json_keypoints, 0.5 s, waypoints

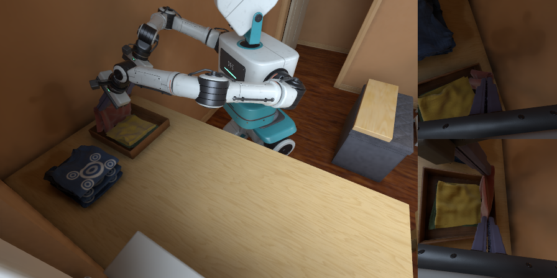R 557 -182 172, 51 -8 -86, 38 -88 30, 4. L 673 -106 168, 49 -48 -72, 26 -71 66, 2. Base. Camera 566 711 690, -29 -64 -71, -91 41 0
{"right": {"points": [496.6, -172.6, 275.2, 552.7, -171.6, 168.4, 561.8, -192.7, 175.7]}, "left": {"points": [613.4, -48.3, 254.6, 675.6, -114.2, 175.2, 669.8, -98.7, 160.8]}, "base": [0.0, 0.0, 0.000]}

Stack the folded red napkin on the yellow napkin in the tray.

{"right": {"points": [450.0, -90.3, 196.3, 506.4, -98.5, 89.8, 515.9, -121.0, 100.0]}, "left": {"points": [576.5, 7.5, 193.3, 630.8, -42.8, 98.2, 622.8, -26.7, 87.5]}}
